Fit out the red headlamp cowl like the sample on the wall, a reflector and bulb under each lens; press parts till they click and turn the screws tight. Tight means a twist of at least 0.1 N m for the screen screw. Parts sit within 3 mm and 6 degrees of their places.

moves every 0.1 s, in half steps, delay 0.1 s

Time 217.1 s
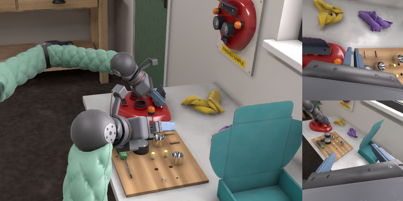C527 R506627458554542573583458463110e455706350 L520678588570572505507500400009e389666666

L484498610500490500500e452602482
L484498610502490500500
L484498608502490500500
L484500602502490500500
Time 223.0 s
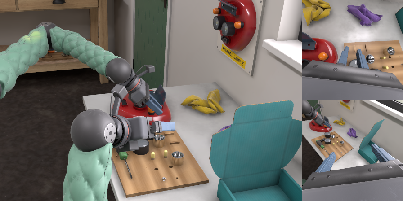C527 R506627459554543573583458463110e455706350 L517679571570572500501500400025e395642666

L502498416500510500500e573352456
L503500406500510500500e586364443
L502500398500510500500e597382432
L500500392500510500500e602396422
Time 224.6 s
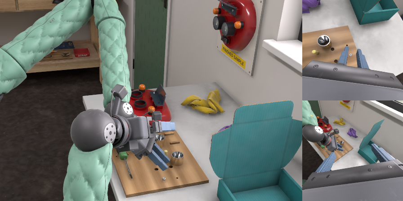C527 R506627459554543573583458463110e456706350 L520687501567572485479500402025e455583615

hold
L500514498e518516495
L502532498e527530490
L500542498e531534490
L498542498e531532488
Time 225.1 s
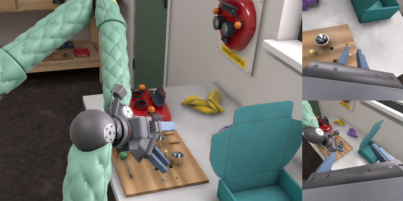C527 R506627458554543573583458463110e456706350 L520690501567572485479499402025e458585615

L498534498e527526488
L498524498e521522490
L498510500
hold
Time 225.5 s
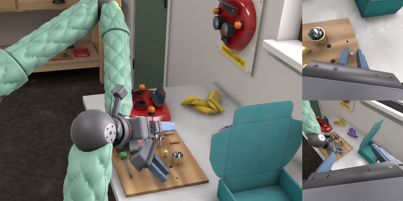C527 R506627459554543573583458463110e456706350 L521698501568572485479500402025e462590613

hold
L498496498502500500475
hold
L498498498500500500500
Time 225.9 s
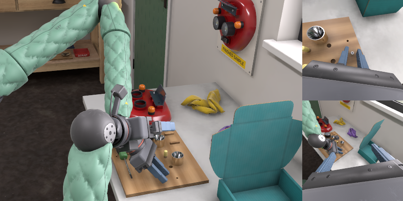C527 R506627459554543573583458463110e456706350 L520699501568572486479500402025e462590613

L498498498
hold
hold
hold
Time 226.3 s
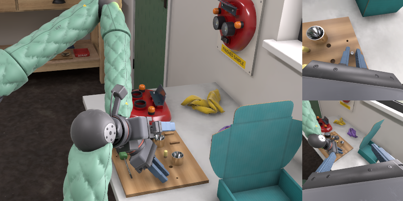C527 R506627459554543573583458463110e456706350 L520699501567572486479500402010e462590613

hold
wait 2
L498476500
L498452502
L497426516500498500500e461466519
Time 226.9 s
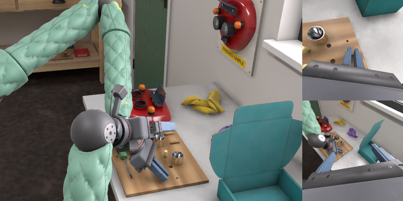C527 R506627459554543573583458463110e456706350 L521697501567572486479500402009e461589614

L497414534500496500500e445468536
L497424564500494500500e430482558
L499446590500490500500e425504570
L500468606500488500500e422526580
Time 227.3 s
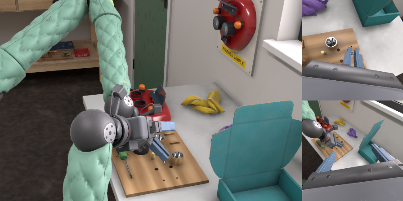C527 R506627459554542573583458463110e456706350 L520682509568572487482500402009e448583622

L499484612502486500500e424542582
L497494615502486500500e426554578
L497496615502486500500e424562576
L496496611502486500500e425568570
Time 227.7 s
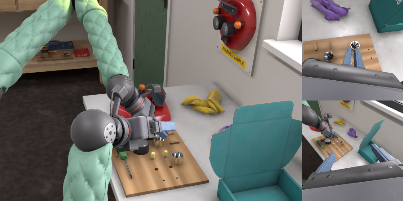C527 R506627459554543573583458463110e455706350 L520678533569572493491500400009e429591642

L499496612502486500500e421580570
L499496614500486500500
L499496614500486500500
L498496602502488498500
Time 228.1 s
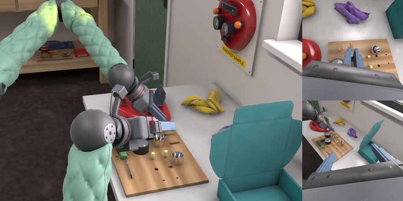C527 R506627459554542573583458463110e455706350 L520678558569573500500500400009e410611658

L497496589502490498500e448630532
L496496585502490500500
L496498583500490500500
L498496580500490500500e462624505
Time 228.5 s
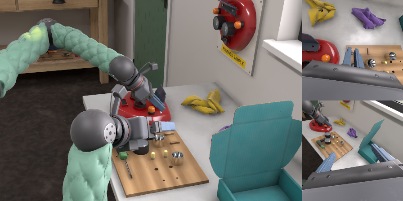C527 R506627459554543573583458463110e455706350 L520677576569572505507500400009e395642666

L496498585502488500500e464594499
L495500597502488500500e459594493
L496504599502488498500e459592489
L496512583502492500500e469570488
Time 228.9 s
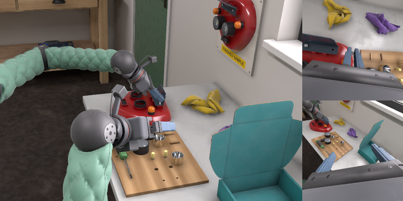C527 R506627458554542573583458463110e455706350 L519678597568573510515500401009e386671666

L499518562502494500500e475548492
L499518536
L497512516
hold
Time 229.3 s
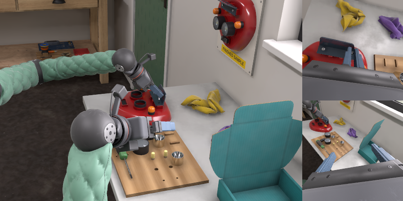C527 R506627459554543573583458463110e455706350 L519682611568572514520500402009e379684663

L498498500
hold
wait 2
L498498498
L498502498
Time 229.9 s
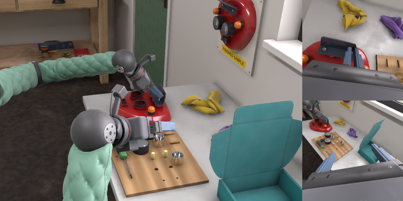C527 R506627459554543573583458463110e455706350 L519683612568572514520500402009e379685663

L498506498
L496508498
L496508500
L498508500
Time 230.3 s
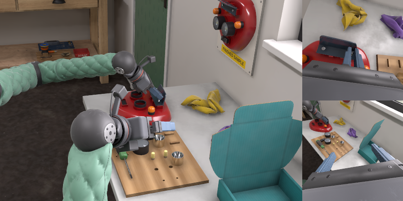C527 R506627459554543573583458463110e455706350 L519685612568572514520500402009e378686663

L498508498
L498508498
L498506498
L498506498
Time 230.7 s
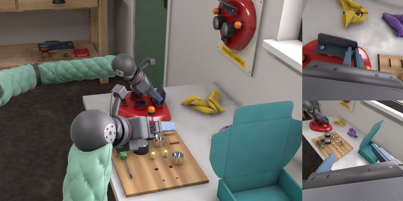C527 R506627459554543573583458463110e455706350 L519688612568572514520500402009e377687662

L498504498
hold
hold
L498496498
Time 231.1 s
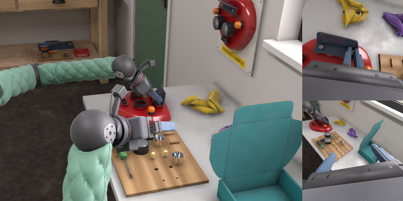C527 R506627459554543573583458463110e455706350 L519689612568572514520500402009e377688662

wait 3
L498496498500500500510
L498496498500500500508
hold
hold
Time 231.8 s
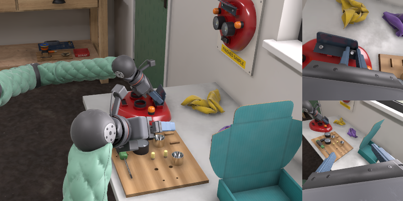C527 R506627459554543573583458463110e455706350 L519689612568572514520500402019e377688662

hold
hold
L498478500
L498458494
L502444470500502500500
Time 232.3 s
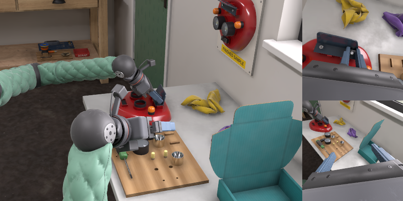C527 R506627459554543573583458463110e455706350 L519688612568572514520500402017e377687663

L508442441500504500500
L511458413500508500500
L512482397500510500539
L510494401500508500500
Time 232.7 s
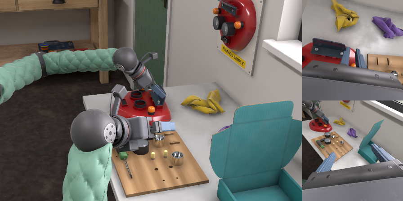C527 R506627459554543573583458463110e455706350 L521678601568572512517500401017e386672665

L510496417498508498500
L508496421498508498500e551334488
L508496417500508500500e564330475
L509496411500508500500
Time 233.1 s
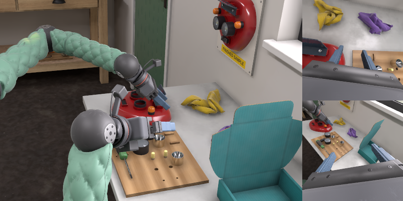C527 R506627459554543573583458463110e455706350 L524677582569572508511500401056e396640666

L513498403498510500500
L514496395500510500500
L514496389500510500500e600384424
L513496387500510500500e598410424
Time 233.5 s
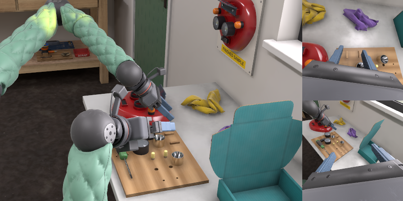C527 R506627459554543573583458463110e455706350 L527677562569572504505500400056e413608656

L514498391498512500500e596428420
L514500391498512500500e596436414
L511508403500508500500e587456425
L508514421500506500500e575476434
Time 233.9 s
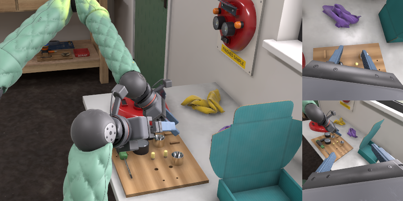C527 R506627459554543573583458463110e455706350 L531678538569572498498500400056e432591640

L506518447
L502518468
L499510486
L498502494
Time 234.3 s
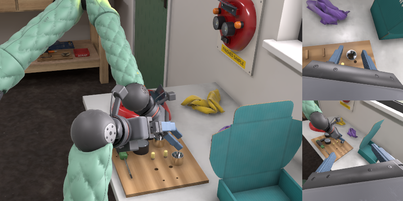C527 R506627459554543573583458463110e456706350 L532682526569573497495500400056e443587629

hold
hold
L500498500
L500510500
L498524500
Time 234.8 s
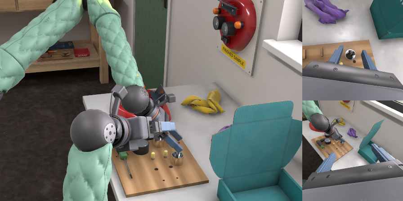C527 R506627459554543573583458463110e455706350 L532683525569572496495500400056e444587629

L498534498
L498536498e526526496
L498528498
L498518500
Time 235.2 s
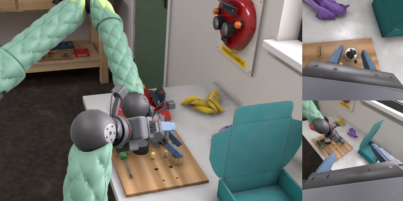C527 R506627459554543573583458463110e455706350 L533690525569572496495500400056e447591628

L498506498
L496500498500502500500
hold
L498496500500500500480
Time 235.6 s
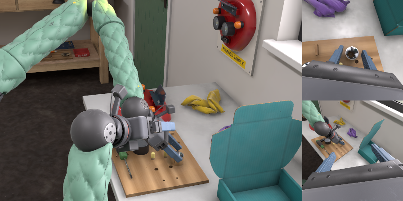C527 R506627459554543573583458463110e455706350 L532693525569572496494500400056e448592628

hold
hold
hold
hold
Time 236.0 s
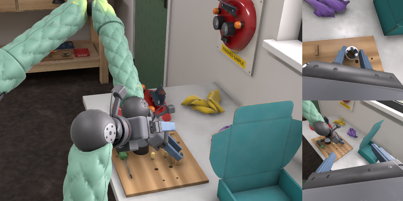C527 R506627459554543573583458463110e455706350 L532693525569573496494500400039e448592628

L498498498500500500495
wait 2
L498476500
L496454502
L491426515500496500500e469476512
L485416535500492500500e450480528
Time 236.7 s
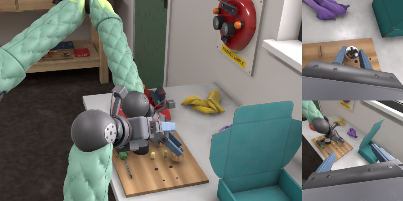C527 R506627459554543573583458463110e455706350 L532687526569573496495500400039e446590629

L477430564500488500500e435498545
L469452589502482500500e428520560
L464474605502478500500e427542568
L462488609500478500500e425556566
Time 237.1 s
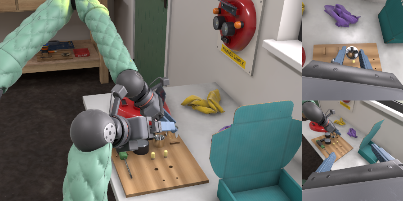C527 R506627459554542573583458463110e456706350 L527674541569573503505500400039e430590640

L462496607502478500500e427572566
L462498609502476500500
L464498605502478500500
L464496601502478500500
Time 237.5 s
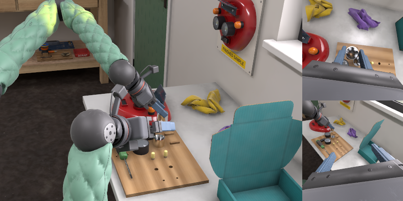C527 R506627459554542573583458463110e455706350 L519674564567573514521500402039e412606655

L465496593502480500500
L468498585500482500500
L472498576500484498500
L472498580502482500500e459650509
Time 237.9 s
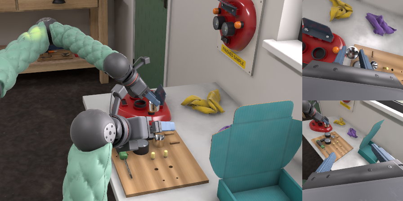C527 R506627459554542573583458463110e455706350 L513673581565573522532499405039e396637666

L469498589502480500500e450620502
L463498597502480500500e443606494
L460496605502478500500
L460498609502478500500
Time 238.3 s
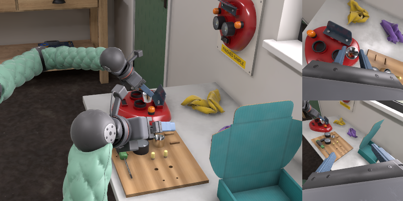C527 R506627458554542573583458463110e455706350 L506674602561573531545499411039e385669666

L462502609502478500500
L463508597502480500500
L470514581502484500500
L476518558502490500500
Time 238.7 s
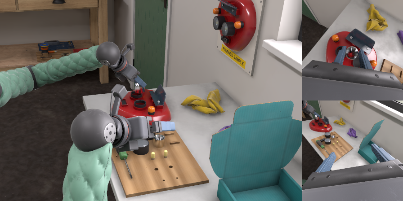C527 R506627459554543573583458463110e455706350 L498675624556573539558499418039e373690662

L487516535502494500500
L493510517
L496504506
hold
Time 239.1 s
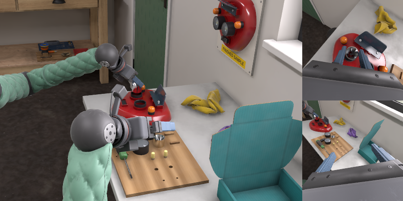C527 R506627459554543573583458463110e455706350 L496679630555573542560500420039e367697659

hold
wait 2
L498500498
L498504496
L498506496
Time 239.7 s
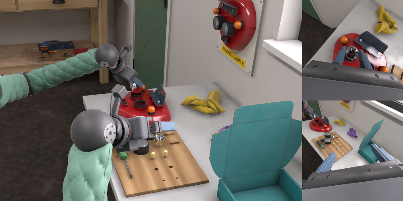C527 R506627459554543573583458463110e455706350 L496680631555573542561500420039e367698659

L498508498
L498508498
L498508498
L498508498
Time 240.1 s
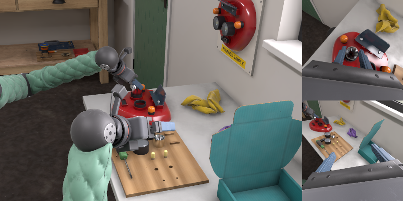C527 R506627459554543573583458463110e455706350 L496682630555573542561500420039e366699659

L498508500
L498506498
L498508498
L498508498
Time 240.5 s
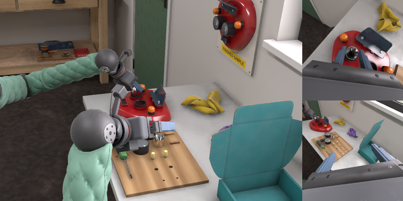C527 R506627459554543573583458463110e455706350 L496684630555573542561500420039e365700658

L498508500
L498506498
L498502498
L498500498
